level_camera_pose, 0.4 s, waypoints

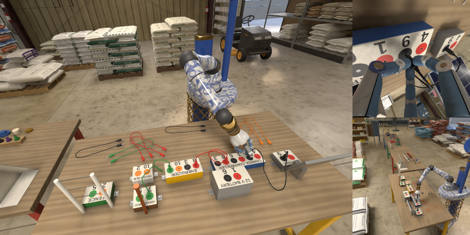R 333 640 533, 56 80 -20, 75 -60 -27, 8, tips 0 -9 143, 13 4 145, -12 5 145. Base. Camera 714, -3 60 80, 100 6 0
R583660383556580480575440473008t500500500i500500500m500500500 B500500500

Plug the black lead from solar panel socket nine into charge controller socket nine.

R583661383556580479575440473000i492499497m509498496
